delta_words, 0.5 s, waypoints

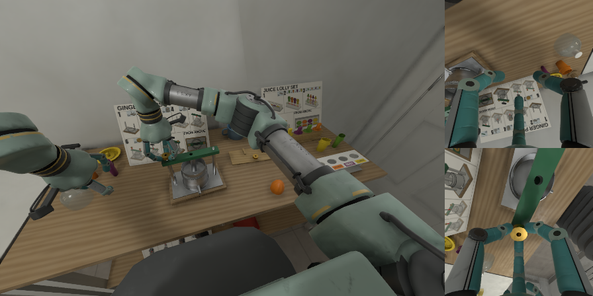R -201 379 364, -1 100 0, 15 0 -99, 24, tips 0 -20 146, 18 9 146, -17 10 146. L -353 363 246, -13 93 35, -91 3 -42, 56, tips 0 36 147, 31 -18 146, -31 -18 147. Base. Head -16 43. Camera 594, 0 69 73, 100 0 0

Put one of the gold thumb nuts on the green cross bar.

R down 2 close 15t500506497i494495497m506495497 L up 1 tipaway 0 close 1t500500500i500500500m500500500 B500499500 E500500
